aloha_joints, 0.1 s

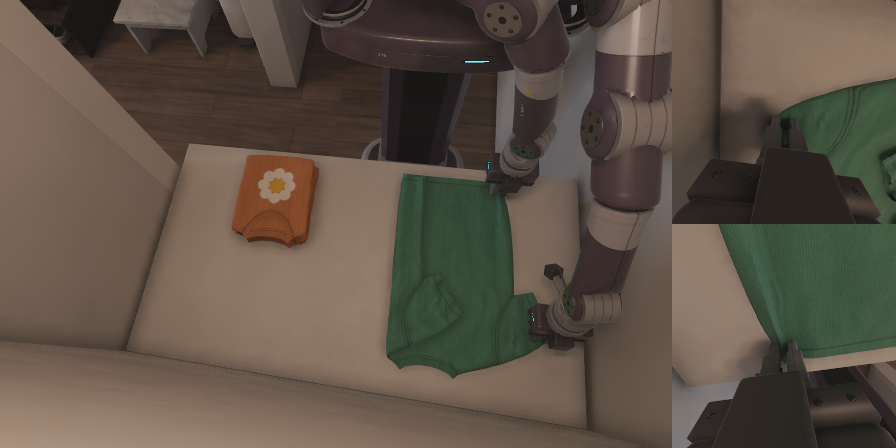R joints -64 69 19 75 0 17 63, 246 191 14, 0 1 -100, 2 -100 -1, 13. L joints 11 69 41 32 2 30 -12, 564 280 16, 14 1 -99, 1 -100 -1, 12. Torso joints 833. Base. Camera 686 -37 916, -32 -14 -94, -16 98 -9
[0.185, 1.198, 0.722, 0.555, 0.033, 0.523, -0.205, 0.13, -1.115, 1.202, 0.328, 1.314, 0.005, 0.290, 1.095, 0.14, 0.833, 0.000, 0.000, 0.000]

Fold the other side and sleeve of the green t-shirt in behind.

[0.182, 1.206, 0.720, 0.552, 0.045, 0.521, -0.207, 0.11, -1.110, 1.200, 0.336, 1.322, 0.005, 0.276, 1.094, 0.12, 0.833, 0.000, 0.000, 0.000]
